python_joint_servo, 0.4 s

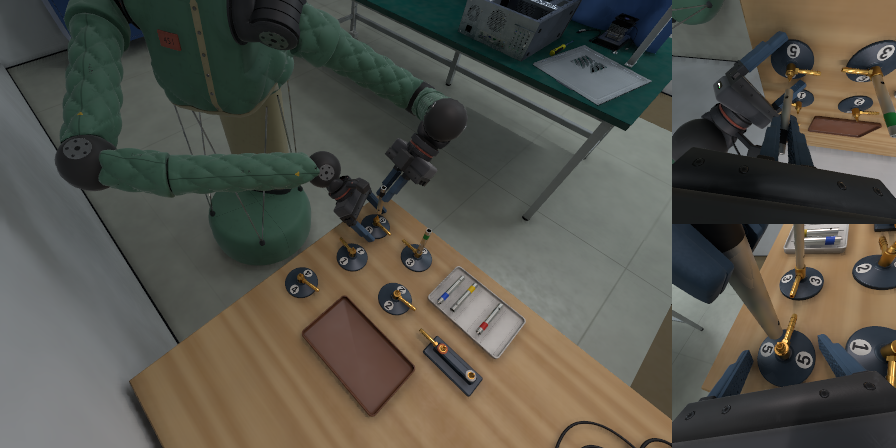R joints 77 -19 -101 92 42 -46 50, 432 594 17, 14 73 -67, 98 -19 0, 91. L joints -35 48 58 129 96 -90 143, 429 601 137, 45 -45 -77, 72 69 1, 12. Torso joints 598. Camera 946 575 735, -56 -10 -82, -20 98 2
right.servo_j([1.342, -0.327, -1.771, 1.607, 0.729, -0.810, 0.872])
right.gripper.move(0.091)
left.servo_j([-0.603, 0.840, 1.010, 2.250, 1.670, -1.568, 2.487])
left.gripper.move(0.012)
torso.move(0.598)

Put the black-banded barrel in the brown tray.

right.servo_j([1.346, -0.326, -1.767, 1.614, 0.732, -0.815, 0.872])
right.gripper.move(0.096)
left.servo_j([-0.596, 0.950, 0.953, 2.265, 1.547, -1.543, 2.440])
left.gripper.move(0.000)
